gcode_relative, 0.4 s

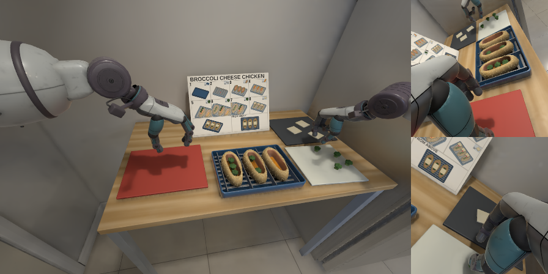R 686 -568 957, 4 0 -100, 100 1 4, 13, tips 21 34 153, 23 82 155, 9 54 93. L 639 35 1029, -1 1 -100, -29 96 1, 67, tips 22 -14 153, 30 -101 155, 6 -102 155. Base. Camera 233 -13 1365, 78 -11 -61, -14 -99 0

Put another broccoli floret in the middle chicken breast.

T1 G91 G1 X2.2 Y-18.1 Z-9.6 A0.2 B1.1 C0.1 S13.1
T2 G91 G1 X0.0 Y0.0 Z0.0 A0.0 B0.0 C0.0 S67.6
